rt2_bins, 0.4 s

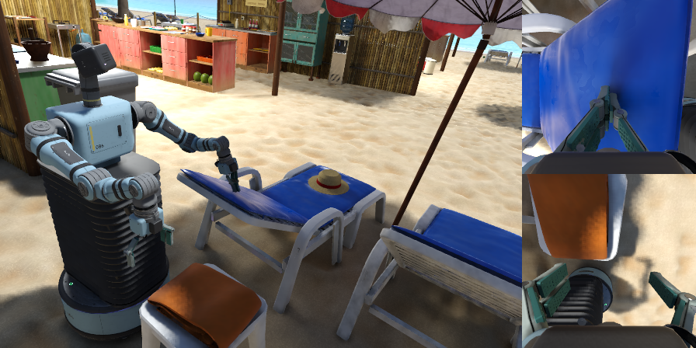R 552 -212 777, 0 0 -100, 0 -100 0, 120. L 396 421 665, 30 12 -95, -13 -98 -16, 0. Camera 1223 -721 1473, -46 76 -46, 83 55 7

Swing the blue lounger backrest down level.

0 128 128 128 128 128 128 0 121 90 69 126 126 128 255
